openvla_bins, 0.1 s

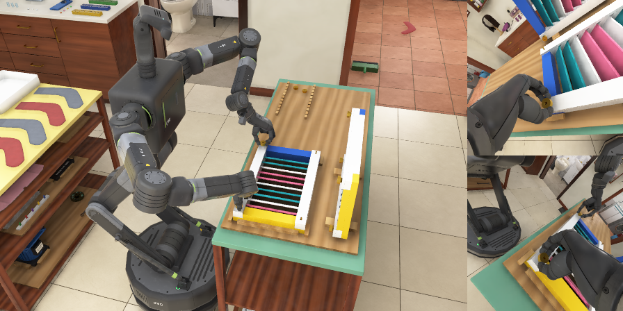R 18 177 1524, 2 78 62, -7 -62 78, 17, tips 15 33 123, 24 64 125, 6 65 125, -10 40 62, -21 40 56. L 123 -56 1807, 3 78 63, -100 2 1, 18, tips 16 -31 124, 24 -63 125, 6 -64 124, -10 -40 63, -21 -39 56. Base. Camera 1171, -3 -78 -63

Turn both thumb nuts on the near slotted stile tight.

128 128 128 129 151 147 6 127 126 129 128 128 128 128 128 128 128 128 127 128 128 127 128 128 129 128 150 144 6 128 128 128 128 128 128 128 128 128 128 128 127 128 129 127 128 128 128
